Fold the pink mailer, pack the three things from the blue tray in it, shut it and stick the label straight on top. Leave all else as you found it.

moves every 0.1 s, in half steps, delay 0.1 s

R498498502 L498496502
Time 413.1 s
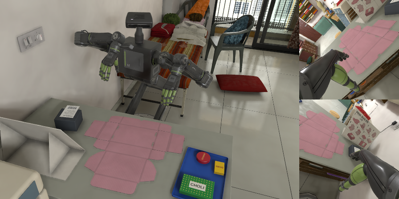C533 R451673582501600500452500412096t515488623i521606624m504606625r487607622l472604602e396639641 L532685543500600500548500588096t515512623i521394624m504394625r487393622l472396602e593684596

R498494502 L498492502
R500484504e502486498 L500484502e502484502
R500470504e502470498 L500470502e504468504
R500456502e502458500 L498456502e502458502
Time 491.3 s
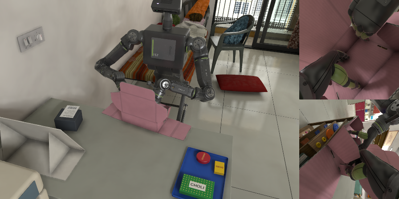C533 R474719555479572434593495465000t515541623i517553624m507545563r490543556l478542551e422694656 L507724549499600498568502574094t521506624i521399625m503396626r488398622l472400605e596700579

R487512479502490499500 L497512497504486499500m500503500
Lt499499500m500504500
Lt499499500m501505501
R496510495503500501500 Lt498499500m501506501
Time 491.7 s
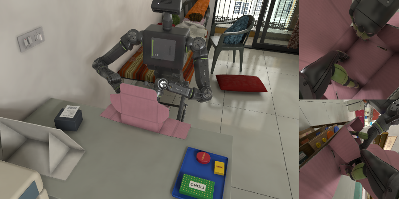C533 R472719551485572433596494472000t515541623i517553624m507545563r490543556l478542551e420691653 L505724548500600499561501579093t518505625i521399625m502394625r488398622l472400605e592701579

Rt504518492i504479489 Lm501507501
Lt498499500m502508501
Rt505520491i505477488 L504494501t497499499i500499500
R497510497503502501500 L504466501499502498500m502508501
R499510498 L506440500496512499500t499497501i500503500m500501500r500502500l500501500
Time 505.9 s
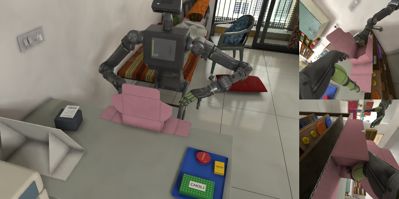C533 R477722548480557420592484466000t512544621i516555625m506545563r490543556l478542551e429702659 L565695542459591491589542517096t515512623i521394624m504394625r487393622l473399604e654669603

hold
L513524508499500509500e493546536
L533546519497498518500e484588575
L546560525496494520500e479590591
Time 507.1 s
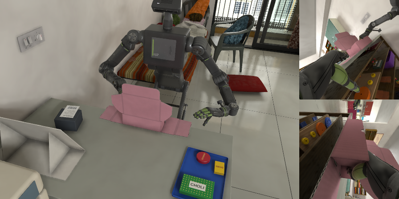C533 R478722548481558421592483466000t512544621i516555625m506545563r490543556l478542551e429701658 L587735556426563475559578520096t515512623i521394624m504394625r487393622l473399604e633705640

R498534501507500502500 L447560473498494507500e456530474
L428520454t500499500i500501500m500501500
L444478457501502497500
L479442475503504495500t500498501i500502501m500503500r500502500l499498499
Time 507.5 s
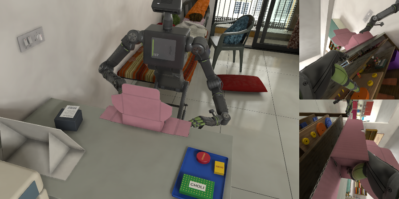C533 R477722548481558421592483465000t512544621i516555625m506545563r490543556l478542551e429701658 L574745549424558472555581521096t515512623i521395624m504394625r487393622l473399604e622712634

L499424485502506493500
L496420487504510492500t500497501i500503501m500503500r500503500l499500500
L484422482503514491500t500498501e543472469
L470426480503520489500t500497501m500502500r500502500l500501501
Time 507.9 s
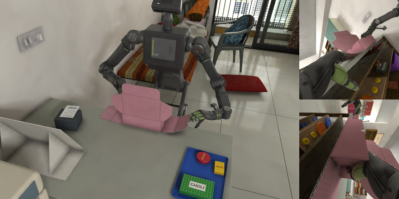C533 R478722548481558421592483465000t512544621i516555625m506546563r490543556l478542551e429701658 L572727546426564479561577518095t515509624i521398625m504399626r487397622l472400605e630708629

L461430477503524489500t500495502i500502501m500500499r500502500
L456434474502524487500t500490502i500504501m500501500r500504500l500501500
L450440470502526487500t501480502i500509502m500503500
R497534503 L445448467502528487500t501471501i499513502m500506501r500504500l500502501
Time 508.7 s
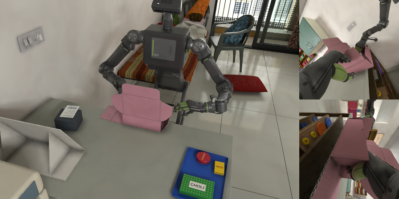C533 R477722548481558421592483465000t512544621i516555625m506545563r490543556l478542551e429701658 L551706536435576508575565491042t516471625i520418628m504410626r487404622l472403606e629698596

L424484481494520500500t499525499i500490498m500497499r500501500l500502501
L422494492488508502500i500492499
L443498500489500504500i500489499m500493500
L475498500494500502500i500492499
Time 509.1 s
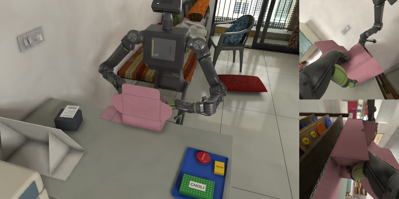C533 R477722548481558421592483465000t512544621i516555625m506545563r490543556l478542551e429701658 L535703533436576511573564478075t515499624i521410626m504408625r487407622l472406607e614698583

Li500492499
hold
L497502499500498500500t500497500i500499500m500503500r500502500l500501500
L478512503492492496500t500494500i500503500m500502500r500503500l500502501
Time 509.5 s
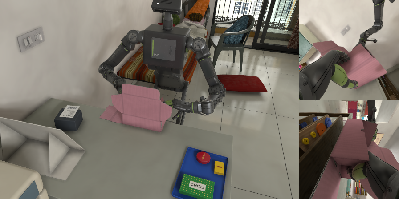C533 R477722548481558421592483465000t512544621i516555625m506545563r490543556l478542551e429701658 L534703533436576511573564477078t515500624i521406625m504407625r487407622l472406607e614698583

L453528509481486494500t501483500i500510501m500505500r500505500l500504501e502516520
L449538510473484490500t501474499i499516501m500507500l500503501
L461538509472484486500t502468495i499520499m500511499r500504500l500504501
L475532506477488482500t499509500i500500499m500502500l500502501
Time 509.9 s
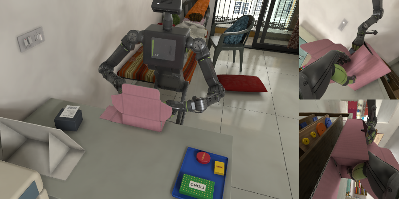C533 R477722548481558421592483465000t512544621i516555625m506545563r490543556l478542551e429701658 L526708534440580494579557476050t515480624i521417626m504414625r487411622l473410608e614700586

L482528504483494480500t500513500i500498499m500501500r500504500l500503501
L484528501487498481500t501516501i500494500m500498501r500502500l500502500
L492522496489498480500t501504500i500499500m500502500r500502500
L499520496489496480500t500493500i500504500m500501500r500506500l500506500
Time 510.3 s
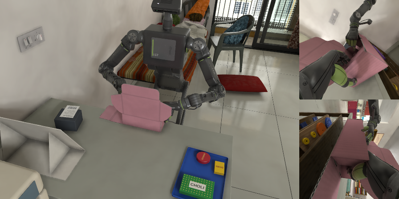C533 R477722548481558421592483465000t512544621i516555625m506545563r490543556l478542551e429701659 L523714534453586480587542473063t515492624i521414625m504416625r487415622l473413609e615700587

L501518497489498478500t500488499i500507500l500506500
L503520497489498478500m500501500
L503520497489498480500t500494500i500505500m500502500r500503500l500503500
L503518497490500482500t500496500i500505500m500503500r500503500l500503500
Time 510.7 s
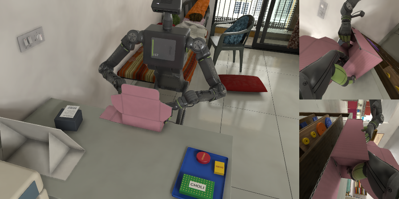C533 R477722548481558421592483465000t512544621i516555625m506545563r490543556l478542551e429701658 L524718534467590472593525472049t515482624i520418625m504418625r487421622l473419609e615699585

L505514496489500485500t500496500m500503500r500503500
L509512495489498487500t500496500i500505500m500503500r500504500l500503500
L510514497489498487500i500505500m500503500l500503500
R499528503506496504500 L508510498491500486500t500497500i500505500m500503500r500503500l500503500
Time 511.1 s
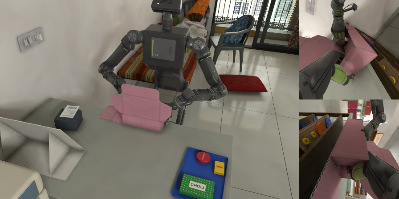C533 R477722548481558421592483465000t512544621i516555625m506545563r490543556l478542551e429701658 L526721533477590464595513471041t515477624i520422625m504421625r487425622l473423609e616698584

R497518503504494507500 L505506496496500487500t500496499i500506500m500504500r500503500l500503500
R496508506505494509500 L505502496496500489500t500494499i501506500m500504500r500503500l499503500
R494500506502494508500 L503502497497500490500t500493499i500507500m500504500r500503500l499503500
R497498503502494506500 L503500497498500492500t500493499i500507499m500504499r500503500l500503500
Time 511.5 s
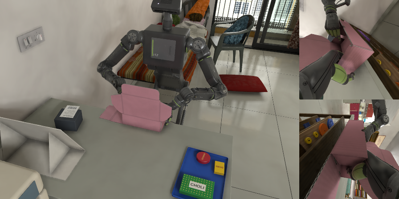C533 R476721549481558421594487468000t513544621i517555625m506545563r490543556l478542551e426699658 L527722533486591460596502471031t515472623i521427625m504426625r488429622l472427609e616697583

R498500501 Lt501493498i500508498m500504499r500504500l500504500
L501498497t501492498i500507498m500504499r500504500l500504500
L501498497t501492498i500507499m500503500
L501496497t500491498i500507499m500503500
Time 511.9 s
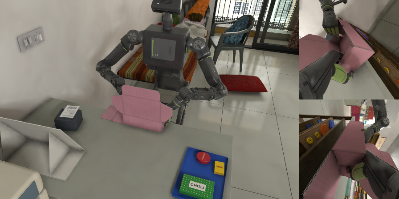C533 R476721549482558421595489470000t513544621i517555625m506545563r490543556l478542551e424697657 L528722532488591460596500471022t516467622i521431625m504431624r488433622l472431609e615696582

L501496497t501491498i500508499m500503500r500501500l500501500
L502496499495500504500t501490497i500509498
L503496501490500509500t501487496i499511498m500505499r500503500l500502500
L503494503487500513500t501486496l500503500
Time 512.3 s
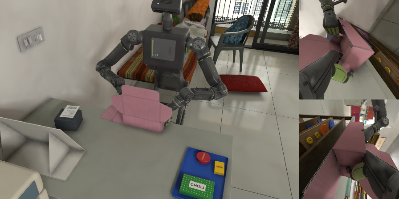C533 R476721549482558421595489470000t513544621i517555625m506545563r490543556l478542551e424697657 L528722531486589458596501471019t516466622i521432625m504432625r488434622l472432609e616696582

L501494504485500513500t501485495i499511497m500505498r500503500
L501496504485500513500t502484494i500511497m500505499r500504498l500502500
L501496504487498511500t502483494i500511497m500505499r500505498l500502500
L499496504490498508500t502483493m500505499
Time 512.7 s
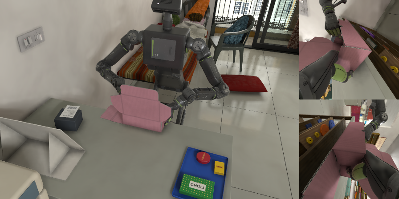C533 R476721549482558421595489470000t513544621i517555625m506545563r490543556l478542551e424697657 L528721531478582448595507471011t515462622i521437624m504436624r487437621l472436609e621698588

L499496503t503482493i499510497m500505498l500502500
Lt503481492i499510497
Lt503480492m500505499r501504499l500502500
Lt503479491i500510497m500505499l500503499
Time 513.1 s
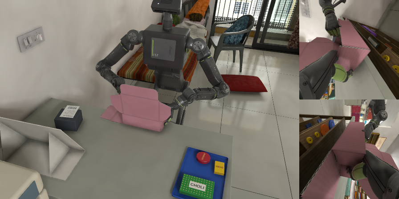C533 R476721549482558421595489470000t513544621i517555625m506545563r490543556l478542551e424697657 L528721531477581446595508471007t515461622i520440624m504438623r487437621l472437609e621699589

Lt503478491
Lt503476490i500510497m500506498r500504499
Lt503475489i499511497
R501504502 Lt503474488i499512496m500507498r500505499
Lt504473486m500507497
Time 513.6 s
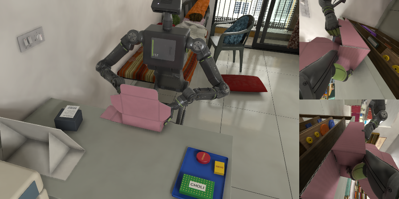C533 R476721549482558421595489470000t513544621i517555625m506545563r490543556l478542551e424697657 L528721531477581446595508471004t515460622i521442625m504440624r488438621l472437609e621698589

L499496503499500504500t504472486i500513495r501506498
Rt504526486 L500494500498500507500m501507497
L500494500496500508500
L499494498496500508500
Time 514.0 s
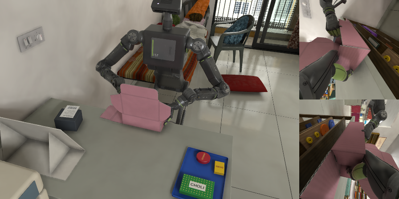C533 R476721549482558421595489470000t513544621i517555625m507545563r490543556l478542551e424697658 L528721531475580446595510471004t515460623i522442625m504440624r488439622l472437609e622699589

L499494498496500508500t504472485
L499494498496500508500
L500494500498500507500
hold
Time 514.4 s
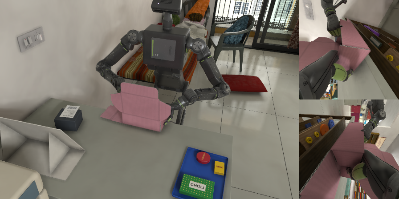C533 R476720549482558421595489470000t513544621i517555625m507545563r490543556l478542551e424697658 L528720530472578444595512470004t515460622i522443625m505440624r488438622l473436609e623699591

Li498511495r500506498
hold
Lt504473486l500504499
L496494501487500504500t503479490i500507497m500505497r500505498
L493494498468498504500t503483493i500505498m500504498l500503500
L493498498463496502500t502486495i500503499m500503499r500504498
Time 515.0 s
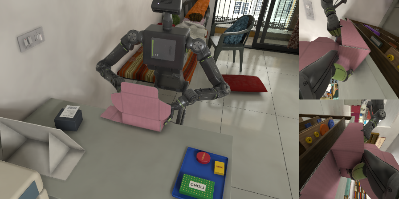C533 R476720549482558420595488470000t513544621i517555625m507545563r490543556l478542551e424697658 L528720530472574439595511469005t516461623i521442624m505440624r488438622l473436609e623700593

L494504500467498502500t500488496i500501500m500502499r500503499
R500510500503500501500 L496510499478498503500t498489496
L498522501490500501500t498490496i500499500m500501499r500501500
L498532501t497490497
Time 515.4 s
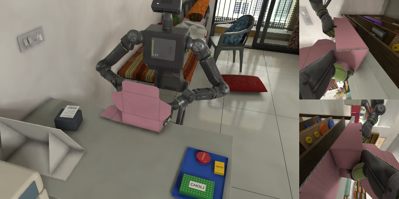C533 R476720549481557420595489470000t513544621i517555625m507545563r490543556l478542551e425697658 L527719529473561426595506470006t518463624i521442625m505441624r487440621l473439609e623702596

L500538500t499490497i500503499m499500501
L500540500t499491497
hold
hold
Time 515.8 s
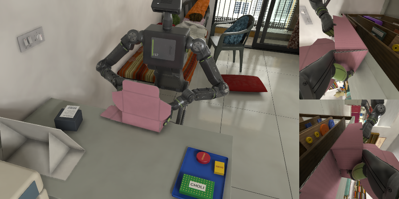C533 R476720550481557420595489470000t513544621i517555625m507545563r490543556l478542551e425697658 L527720529473562427595506471007t516464624i521443624m504441625r487440621l473439609e623702596

R501506496 Li500501499
L503536501490502501500
L503540501t500491497
L502544499i500501500
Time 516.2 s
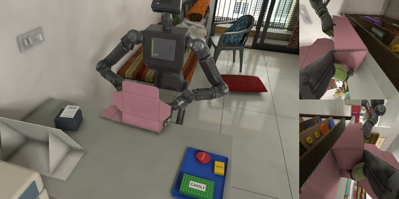C533 R476720550481558420595489470000t513544621i517555625m507545563r490543556l478542551e425697658 L527720529474563427596506471007t516464624i521443624m504441625r487440621l473439609e622702596

L502546499
hold
hold
hold
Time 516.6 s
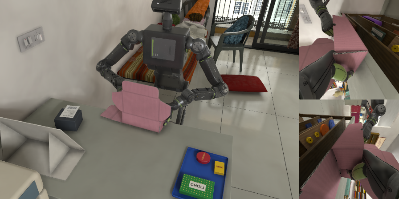C533 R476721550481558420595489470000t513544621i517555625m507545563r490543556l478542551e425697658 L526720529474563427596506471008t516464624i521443624m504441625r487440621l473439609e622703596

L505528503497504503500t501487496i500503499m500501499r500501500
L508512506502504506500t502477490i499509497m501504498r500503499l500501500
L508498506502504508500t505468484i499514494m501506496r501504499l500502500
L507488508502506508500t505468484i499512495m501506497r501504499e514494504
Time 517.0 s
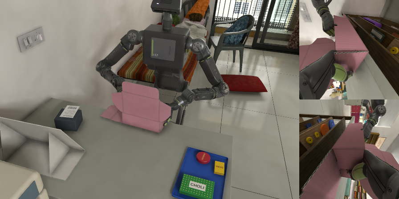C533 R476721549482558421595489470000t513544621i517555625m507545563r490543556l478542551e425697658 L527721529474567430596507472005t514463623i521445624m504442624r487440621l473439609e623702595

L502486508t505467484i499513495m500506498
Lr500504498l500503499
L499494503497502503500i500513494
hold
